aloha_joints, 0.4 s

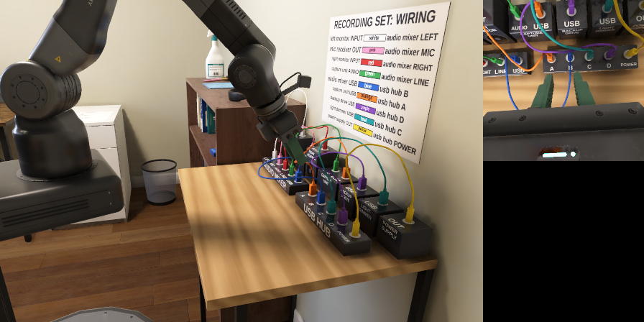R joints 31 41 95 29 16 -39, 517 -306 910, 49 -14 -86, -29 -96 -2, 30. Torso joints 478. Base. Camera 19 -835 1153, 52 79 -34, 84 -55 0
[0.541, 0.712, 1.653, 0.501, 0.287, -0.687, 0.27, 0.478, 0.000, 0.000, 0.000]

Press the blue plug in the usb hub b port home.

[0.544, 0.751, 1.630, 0.426, 0.267, -0.600, 0.27, 0.478, 0.000, 0.000, 0.000]
